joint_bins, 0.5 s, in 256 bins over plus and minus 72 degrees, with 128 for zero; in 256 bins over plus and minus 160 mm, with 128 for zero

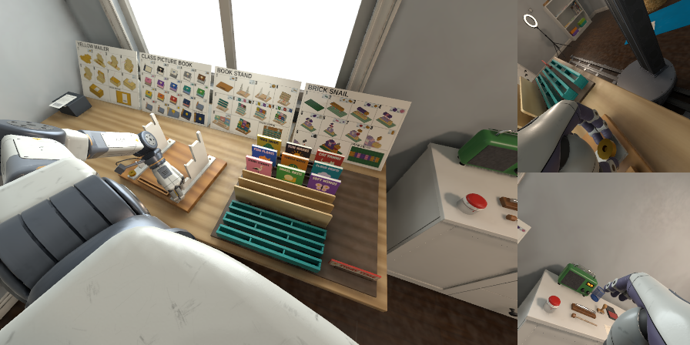R joints -29 64 31 130 36 -43 37, 501 -405 378, 53 0 -85, 85 0 53, 96, tips 15 -12 123, 21 106 124, 4 106 125, -13 107 122, -28 104 102. L joints -7 78 -35 67 -50 70 43, 261 561 51, 0 0 -100, 9 100 0, 25, tips 16 -26 124, 23 -67 125, 5 -66 124, -10 -40 59, -22 -40 53. Torso joints 805. Base. Head 37 52. Camera 110 45 749, 49 36 -79, 60 -80 0

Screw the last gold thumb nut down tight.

128 128 128 128 128 128 128 255 128 128 128 128 128 128 128 128 128 128 128 128 128 128 128 88 150 125 151 232 75 118 65 128 128 128 128 128 128 128 128 128 128 128 128 128 128 128 128 128 128 128 128 128
